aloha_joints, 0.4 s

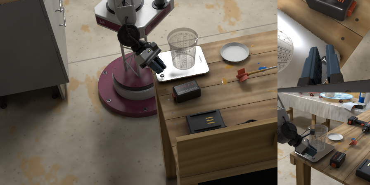R joints -42 5 30 107 -90 -34 -125, 530 602 61, 0 76 -65, 100 0 0, 12. Camera 1574 1421 1398, -49 -45 -74, -58 81 -11
[-0.732, 0.085, 0.517, 1.870, -1.579, -0.601, -2.184, 0.13]

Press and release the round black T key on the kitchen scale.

[-0.667, 0.038, 0.445, 1.914, -1.730, -0.654, -2.067, 0.86]
